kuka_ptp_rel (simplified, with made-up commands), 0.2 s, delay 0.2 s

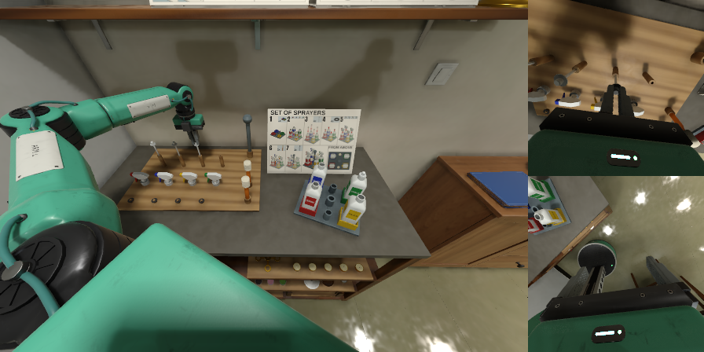R joints -9 129 26 111 131 -87 33, 452 -365 1293, 0 0 -100, 0 -100 0, 110. L joints 100 76 -107 79 -86 84 -149, 557 635 1022, 0 0 -100, 48 -88 0, 9. Torso joints 693. Base. Head 29 46. Camera 125 40 1486, 61 34 -72, 49 -87 0

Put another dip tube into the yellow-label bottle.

R: PTP_REL {A1 0.01, A2 -0.04, A3 -0.03, A4 0.06, A5 -0.05, A6 0.04, A7 0.02}
L: PTP_REL {A1 4.41, A2 0.05, A3 -0.78, A4 0.14, A5 0.35, A6 3.62, A7 0.02}
L: GRIP(0.5)
